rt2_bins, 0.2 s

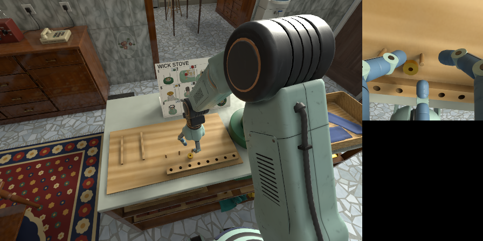R 427 59 885, 0 -1 -100, -34 -94 1, 46, tips 0 -32 146, 27 16 146, -26 15 146. Base. Head -12 50. Camera 47 194 1534, 63 -13 -77, -21 -98 0

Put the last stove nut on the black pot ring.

0 124 131 128 129 128 167 190 128 132 127 125 126 128 130 126 128 128 128 128 128 128
